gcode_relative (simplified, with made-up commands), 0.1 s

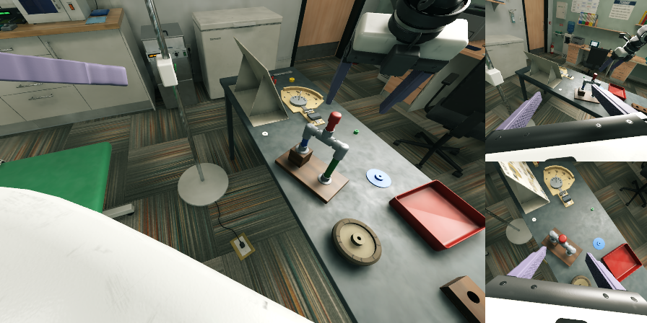R 574 -56 344, 39 3 -92, 8 -100 0, 101. L 319 356 432, 85 -36 -39, -26 -92 28, 128. Base. Camera 140 31 569, 59 26 -77, 40 -92 0

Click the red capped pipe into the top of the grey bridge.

T1 G91 G1 X-12.1 Y-4.4 Z4.4 A0.0 B0.0 C0.0 S128.0
